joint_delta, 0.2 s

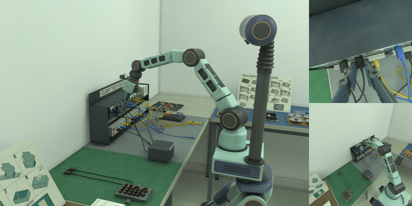R joints 20 37 6 72 4 50 -18, 701 -164 1002, 39 1 -92, 0 -100 -1, 20. Torso joints 294. Base. Camera -61 1463 1536, 31 -91 -27, -94 -33 2

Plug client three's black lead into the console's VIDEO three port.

R501499500503500499499515 B500500500
